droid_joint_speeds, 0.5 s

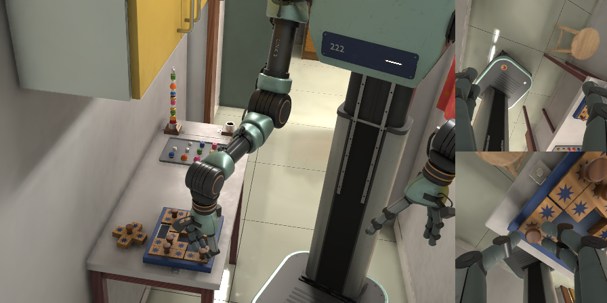R joints 11 -4 75 -4 -89 114, 460 -213 54, -5 -1 -100, -40 -92 3, 25, tips 0 -22 145, 12 21 146, -12 21 146. L joints -12 9 137 -161 114 -36, 343 216 257, 15 -17 -97, 64 -73 22, 126, tips 0 75 145, 12 -74 147, -12 -74 147. Torso joints 789. Base. Camera 1248 294 961, -73 -42 -54, -53 84 6

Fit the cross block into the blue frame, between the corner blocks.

[-0.01, 0.13, 0.26, 0.14, -0.23, -0.28, 0.80, 0.000, 0.000, 0.000, 0.000, 0.000, 0.000, 0.000, 0.000, 0.000, 0.00, -0.01, 0.00, -0.01, 0.00, -0.01, 0.00, 0.000, 0.000, 0.000, 0.000, 0.000, 0.000, 0.000, 0.000, 0.000, 0.000, 0.000, 0.000, 0.000]
